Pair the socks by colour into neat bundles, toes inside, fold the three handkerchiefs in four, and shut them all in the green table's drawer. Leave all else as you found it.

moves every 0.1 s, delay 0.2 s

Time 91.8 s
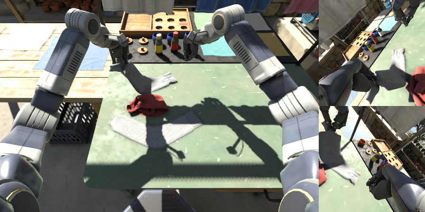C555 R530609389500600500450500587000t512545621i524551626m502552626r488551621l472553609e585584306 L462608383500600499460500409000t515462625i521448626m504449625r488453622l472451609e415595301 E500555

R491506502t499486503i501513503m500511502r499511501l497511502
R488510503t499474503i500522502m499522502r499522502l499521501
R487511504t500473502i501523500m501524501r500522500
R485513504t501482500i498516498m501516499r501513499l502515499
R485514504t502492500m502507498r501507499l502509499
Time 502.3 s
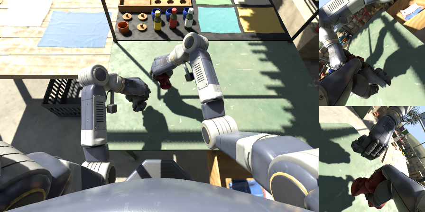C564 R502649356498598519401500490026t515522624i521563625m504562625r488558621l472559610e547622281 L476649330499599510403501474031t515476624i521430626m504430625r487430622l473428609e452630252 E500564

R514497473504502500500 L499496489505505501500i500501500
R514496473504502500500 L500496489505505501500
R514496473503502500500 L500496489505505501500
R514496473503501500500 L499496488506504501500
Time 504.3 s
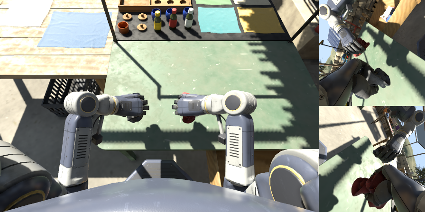C564 R524644315500592539400500499026t516521624i521563625m504562625r488558621l472559610e551629231 L475644315500592539400500499031t515476625i521430625m504430625r487430622l473428609e440628231 E500564

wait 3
Li500500499
L499499498t501499499
B499498500
B499497500
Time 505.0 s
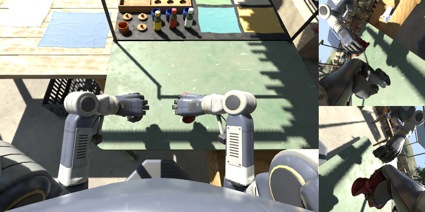C564 R524643315500592539400500499026t516521624i521563625m504562625r488558621l472559610e551629231 L475644315500592539400500499031t515476625i521431626m504430625r487430622l473428609e440628231 E500564

Lt500499500 B498496500
B497495500
Lt499499500 B497494500
B497493500
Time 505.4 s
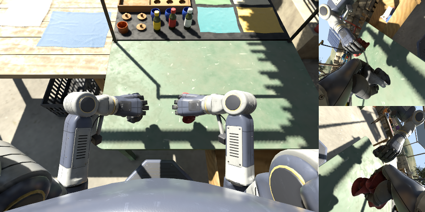C564 R524643315500592539400500499026t516521624i521563625m504562625r488558621l472559610e552629231 L475643314500592539400500499031t516476624i521430625m504430625r487430622l473428609e440628230 E500564

B497492500
B496491500
Li501501500 B496491500
B496491500
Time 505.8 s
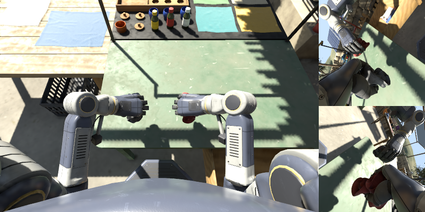C564 R524643315500592539400500499026t516521624i521563625m504562625r488558621l472559610e552629231 L475644314500592539400500499031t515476624i521430625m504430625r487430622l473428609e440628230 E500564

B496491500
B496491500
B496491500
Lt499500500i499501499 B496491500
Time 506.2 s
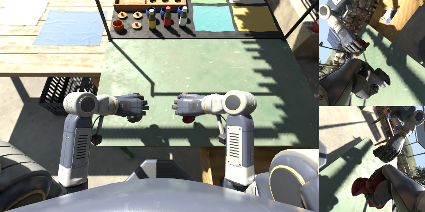C564 R524643315500592539400500499026t516521624i521563625m504562625r488558621l472559610e551629231 L475643315500592539400500499030t515476624i522431625m504430625r487430622l473428609e440628231 E500564

B496491500
B496492500
B497493500
B497494500
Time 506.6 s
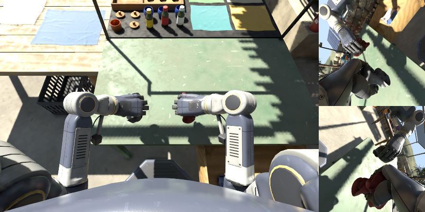C564 R524643315500592539400500499026t516521624i521563625m504562625r488558621l472559610e551629231 L475643315499592539400500499031t515476624i521431625m504430625r487430622l473428609e440628231 E500564

L500500500t500499501i500500501 B497495500
B498496500
Li500500501 B499496500
Lt500499500
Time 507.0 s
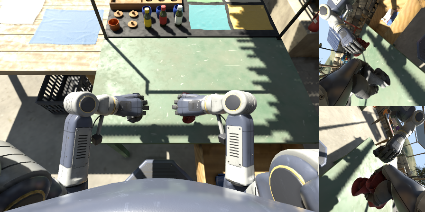C564 R524643315500592539400500499026t516521624i521563625m504562625r488558621l472559610e551629231 L475644315499592539400500499031t515476625i521431626m504430625r487430622l473428609e440628231 E500564

hold
Lt500499499 B499499500
hold
B499497500
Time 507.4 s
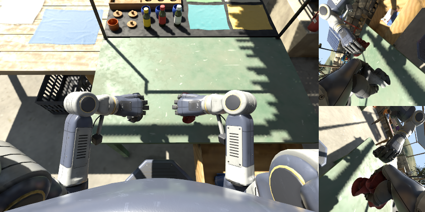C564 R524643315500592539400500499026t516521624i521563625m504562625r488558621l472559610e551629231 L475644315499592539400500499031t515476625i521430626m504430625r487430622l473428609e440628231 E500564

Li500500499 B498496500
B497494500
B497493500
Lt501500500i500501500 B497493500
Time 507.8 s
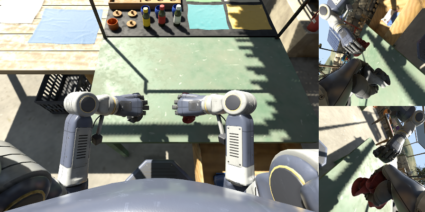C564 R524643315500592539400500499026t516521624i521563625m504562625r488558621l472559610e552629231 L475644315500592539400500499031t515476624i521430625m504430625r487430622l473428609e440628231 E500564

B496492500
B496491500
B496491500
B496491500
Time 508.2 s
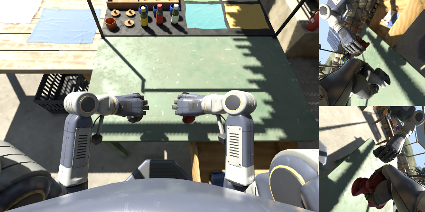C564 R524643315500592539400500499026t516521624i521563625m504562625r488558621l472559610e552629231 L475644315500592539400500499031t516476624i521431625m504430625r487430622l473428609e440628231 E500564

Lt499499500 B496491500
B496491500
B496492500
B496492500
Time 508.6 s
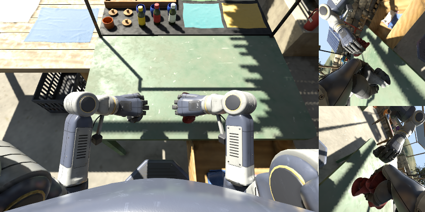C564 R524643315500592539400500499026t516521624i521563625m504562625r488558621l472559610e551629232 L475644315499592539400500499031t515476624i521431625m504430625r487430622l473428609e439628231 E500564

B497493500
B497494500
B498495500
Lt499500499 B498496500
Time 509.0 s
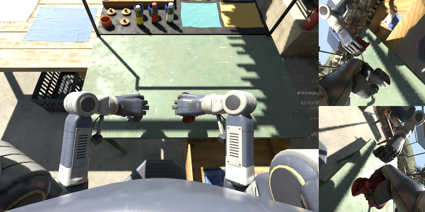C564 R524643315500592539400500499026t516521624i521563625m504562625r488558621l472559610e551629231 L475644315499592539400500499031t515476625i521431625m504430625r487430622l473428609e440628231 E500564

B499497500
hold
Li501500500
Lt500499500 B499499500
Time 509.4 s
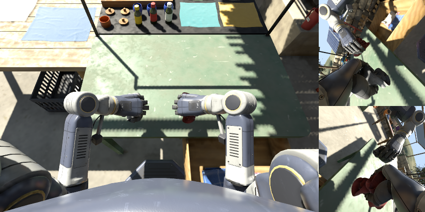C564 R524643315500592539400500499026t516521624i521563625m504562625r488558621l472559610e551629231 L475644315499592539400500499031t515476624i521431625m504430625r487430622l473428609e440628231 E500564

B499497500
B498496500
B498495500
Lt500499501i499500500 B497494500
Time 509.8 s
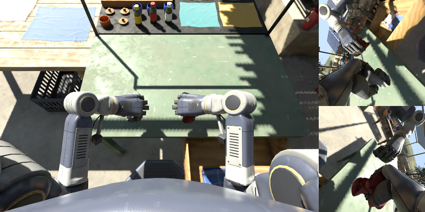C564 R524643315500592539400500499026t516521624i521563625m504562625r488558621l472559610e552629231 L475644315500592539400500499031t515476624i522430625m504430625r487430622l473428609e440628231 E500564

B497494500
B497493500
Lt501499500i500501500 B496492500
B496491501
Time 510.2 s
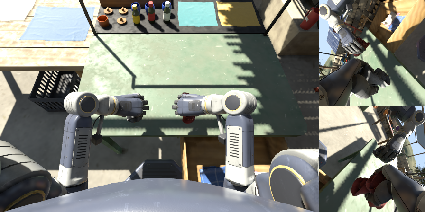C564 R524643315500592539400500499026t516521624i521563625m504562625r488558621l472559610e552629231 L475644315500592539400500499031t515476625i521430625m504430625r487430622l473428609e440628231 E500564

B496491500
B496491500
B496491500
B496491500
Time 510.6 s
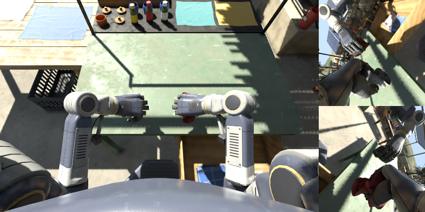C564 R524643315500592539400500499026t516521624i521563625m504562625r488558621l472559610e551629231 L475644315499592539400500499031t516476625i521431625m504430625r487430622l473428609e440628231 E500564

B496491500
Lt499499499 B496491500
B496492500
B497493500
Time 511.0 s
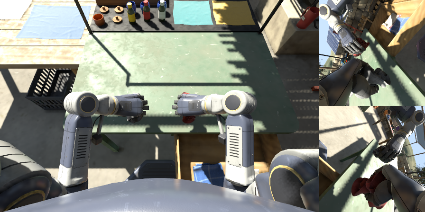C564 R524643315500592539400500499026t516521624i521563625m504562625r488558621l472559610e551629232 L475644315500592539400500499031t516476625i521431625m504430625r487430622l473428609e439628231 E500564

B497494500
B497495500
B498496500
B499497500
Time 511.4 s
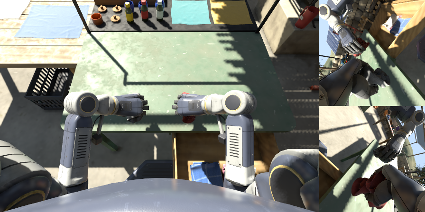C564 R524643315500592539400500499026t516521624i521563625m504562625r488558621l472559610e551629231 L475644315499592539400500499030t515476624i521431625m504430625r487430622l473428609e439628231 E500564

B499498500
hold
Lt500500501 B500499500
B499498500
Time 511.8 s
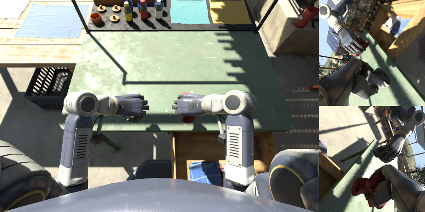C564 R524643315500592539400500499026t516521624i521563625m504562625r488558621l472559610e551629231 L475644315499592539400500499030t515476624i521431625m504430625r487430622l473428609e440628231 E500564

B499497500
B498495500
B497494500
B497493500
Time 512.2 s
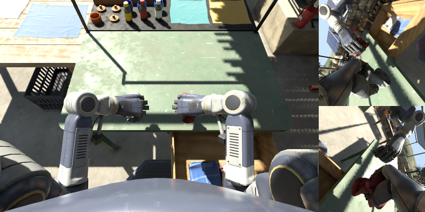C564 R524643315500592539400500499026t516521624i521563625m504562625r488558621l472559610e551629231 L475644315500592539400500499031t515476625i521431625m504430625r487430622l473428609e440628231 E500564

Lt500499499 B497493500
B496492500
B496491500
B496491500
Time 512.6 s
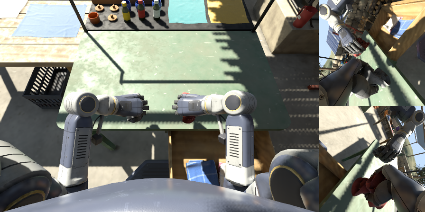C564 R524643315500592539400500499026t516521624i521563625m504562625r488558621l472559610e551629231 L475644315500592539400500499031t515476624i521431625m504430625r487430622l473428609e440628231 E500564

B496491500
B496491500
B496491500
B496492500
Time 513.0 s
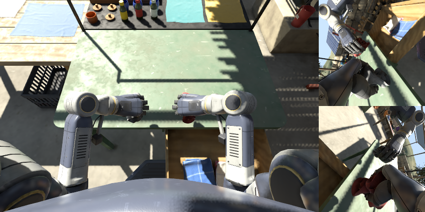C564 R524643315500592539400500499026t516521624i521563625m504562625r488558621l472559610e551629232 L475644315499592539400500499031t515476624i521431625m504430625r487430622l473428609e439628231 E500564

B496492500
Li499500500 B497493500
B497494500
B498495500
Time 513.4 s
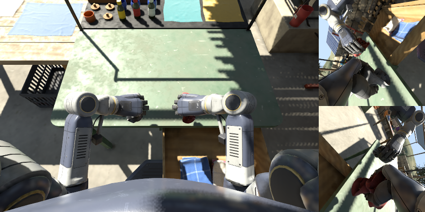C564 R524643315500592539400500499026t516521624i521563625m504562625r488558621l472559610e551629231 L475644315499592539400500499031t515476624i521431625m504430625r487430622l473428609e440628231 E500564

B498496500
Li501501500
hold
B500499500
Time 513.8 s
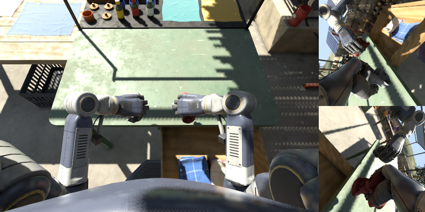C564 R524643315500592539400500499026t516521624i521563625m504562625r488558621l472559610e551629231 L475644315499592539400500499031t515476624i520430625m504430625r487430622l473428609e439628231 E500564

Lt500499501
B499497500
B498496500
B497495500
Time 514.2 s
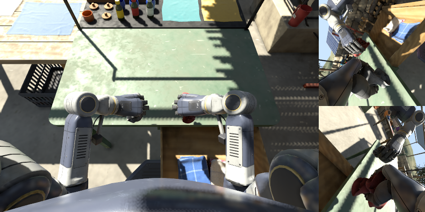C564 R524643315500592539400500499026t516521624i521563625m504562625r488558621l472559610e552629231 L475644315500592539400500499031t515476625i521431626m504430625r487430622l473428609e440628231 E500564

B497494500
Lt500500499 B497493500
Li500500499 B497492500
B496492500
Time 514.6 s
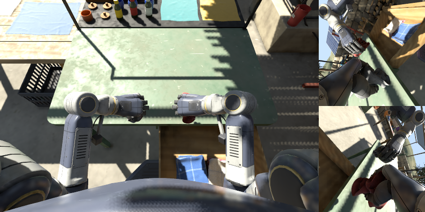C564 R524643315500592539400500499026t516521624i521563625m504562625r488558621l472559610e551629232 L475644315500592539400500499030t515476625i521431626m504430625r487430622l473428609e439628231 E500564

B496491501
B496491500
B496491500
Li500500501 B496491500
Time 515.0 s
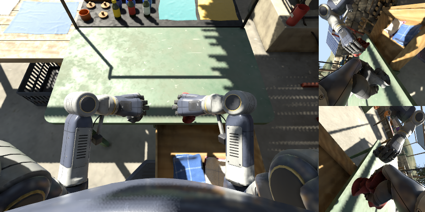C564 R524643315500592539400500499026t516521624i521563625m504562625r488558621l472559610e551629231 L475644315500592539400500499031t515476624i521430625m504430625r487430622l473428609e440628231 E500564

Lt500499500 B496491500
B496491500
B496491500
B496492500
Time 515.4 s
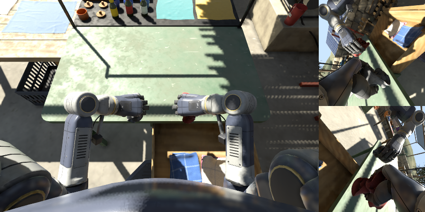C564 R524643315500592539400500499026t516521624i521563625m504562625r488558621l472559610e551629231 L475644315500592539400500499031t515476624i521430626m504430625r487430622l473428609e440628231 E500564

B497493500
Lt499499500 B497494500
B498495500
Li500501500 B498496500
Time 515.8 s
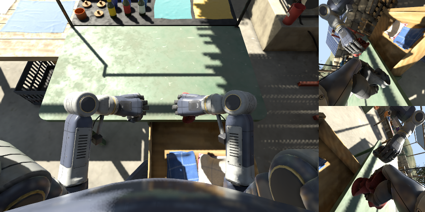C564 R524643315500592539400500499026t516521624i521563625m504562625r488558621l472559610e551629231 L475644315499592539400500499031t515476624i521430626m504430625r487430622l473428609e440628231 E500564

Li500501499 B498497500
B499498500
hold
Lt500499500 B500499500
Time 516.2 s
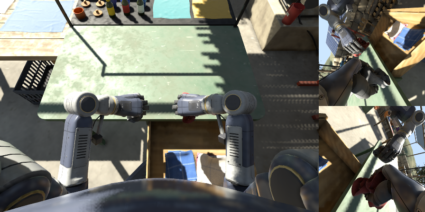C564 R524643315500592539400500499026t516521624i521563625m504562625r488558621l472559610e551629231 L475644315499592539400500499031t514476624i521431625m504430625r487430622l473428609e440628231 E500564

B499498500
B499497500
B498496500
Lt501499499 B497495500
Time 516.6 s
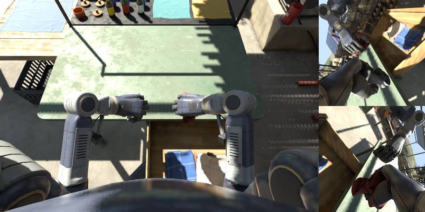C564 R524643315500592539400500499026t516521624i521563625m504562625r488558621l472559610e552629231 L475644315500592539400500499030t515476624i521430625m504430625r487430622l473428609e440628231 E500564

Li499501501 B497494500
B497493500
B497492500
Li500501500 B496491500
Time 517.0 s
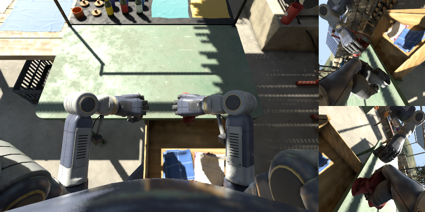C564 R524643315500592539400500499026t516521624i521563625m504562625r488558621l472559610e552629231 L475644315500592539400500499030t515475624i520430626m504430625r487430622l473428609e440628231 E500564

Lt500500501 B496491500
B496491500
B496491500
Lt499500500 B495491500
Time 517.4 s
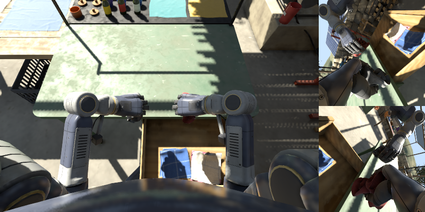C564 R524643315500592539400500499026t516521624i521563625m504562625r488558621l472559610e551629232 L475644315499592539400500499031t515476624i520431626m504430625r487430622l473428609e439628231 E500564

Li501500499 B496491500
B496491500
Lt500499500 B496492500
B497493500
